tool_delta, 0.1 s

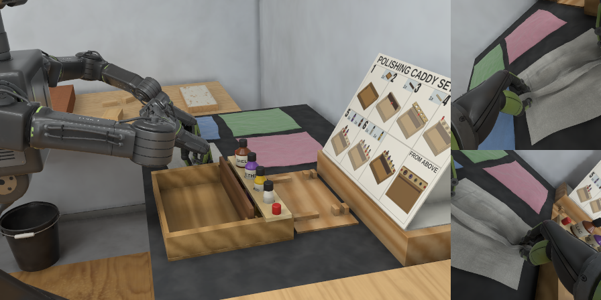R -110 576 1235, -1 100 5, 98 0 22, 0, tips 15 39 123, 24 53 125, 6 56 124, -10 43 56, -22 41 51. L -153 577 1434, 1 100 -5, -98 0 -20, 1, tips 16 -40 122, 23 -55 124, 6 -58 123, -10 -43 56, -22 -42 51. Base. Camera 591, -2 39 92, 100 5 0

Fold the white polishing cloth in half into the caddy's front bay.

R501500494500500500499t501511496i498494498m499496498r500500500l500500500 L500499494500500500499t500494498i499505498m500501500r500500500l500500500 B500500500
